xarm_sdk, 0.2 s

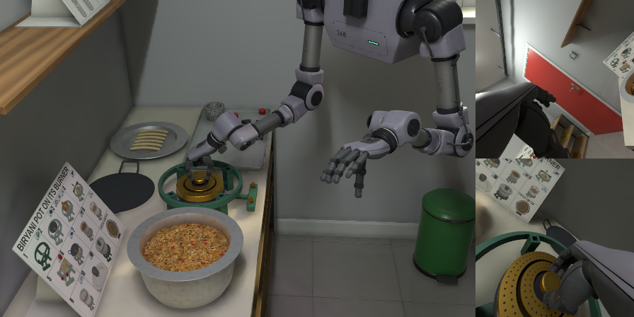R 464 -332 102, 1 0 -100, 70 -71 1, 35, tips 14 22 124, 23 72 125, 5 71 125, -12 43 56, -28 40 50. L 497 322 400, 65 17 -74, -76 20 -62, 96, tips 15 12 123, 26 -105 124, 5 -106 125, -16 -106 122, -40 -102 103. Base. Camera 1355 1026 1122, -53 -68 -51, -77 63 -4
right.set_servo_cartesian([463.8, -332.4, 102.1, 179.5, -0.2, 44.6])
right.set_gripper_position(311)
right.move_thumb(14.1, 21.6, 124.2)
right.move_index(22.7, 71.9, 125.3)
right.move_middle(5.0, 71.5, 125.0)
right.move_ring(-11.8, 42.7, 55.8)
right.move_little(-27.7, 40.0, 50.4)
left.set_servo_cartesian([496.7, 322.0, 399.6, -140.2, 14.8, -92.6])
left.set_gripper_position(850)
left.move_thumb(15.0, 12.0, 123.1)
left.move_index(25.9, -105.4, 124.4)
left.move_middle(5.0, -106.2, 125.3)
left.move_ring(-16.1, -106.4, 121.7)
left.move_little(-39.7, -102.0, 103.2)
base.move(0.0, 0.0, 0.0)

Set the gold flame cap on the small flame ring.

right.set_servo_cartesian([462.7, -331.4, 97.1, 179.9, 0.2, 44.6])
right.set_gripper_position(181)
right.move_thumb(20.1, 64.5, 106.1)
right.move_index(20.8, 48.3, 118.2)
right.move_middle(5.0, 49.7, 116.0)
right.move_ring(-11.6, 42.8, 55.7)
right.move_little(-27.3, 39.3, 51.0)
left.set_servo_cartesian([496.7, 321.8, 399.6, -140.2, 14.8, -92.6])
base.move(0.1, 0.1, 0.0)
